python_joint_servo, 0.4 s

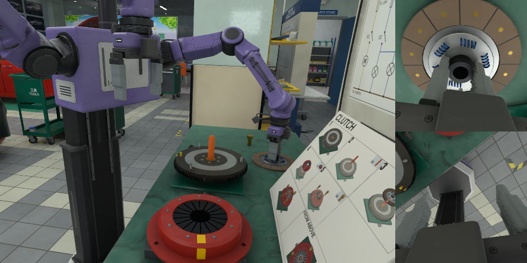R joints 150 48 51 123 -24 -98 88, 387 -176 309, 0 0 -100, 0 -100 0, 94. L joints 113 37 26 81 -41 -57 34, 555 347 29, 0 0 -100, -1 -100 0, 33. Torso joints 763. Base. Camera 823 -564 401, -54 78 -30, 81 58 4
right.servo_j([2.618, 0.844, 0.897, 2.144, -0.415, -1.704, 1.536])
right.gripper.move(0.094)
left.servo_j([1.970, 0.649, 0.458, 1.408, -0.710, -0.989, 0.595])
left.gripper.move(0.033)
torso.move(0.763)
base.move(0.000, 0.000, 0.000)

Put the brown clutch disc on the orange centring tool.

right.servo_j([2.621, 0.849, 0.896, 2.148, -0.415, -1.706, 1.537])
left.servo_j([2.223, 0.683, 0.439, 1.552, -0.644, -1.161, 0.698])
left.gripper.move(0.001)
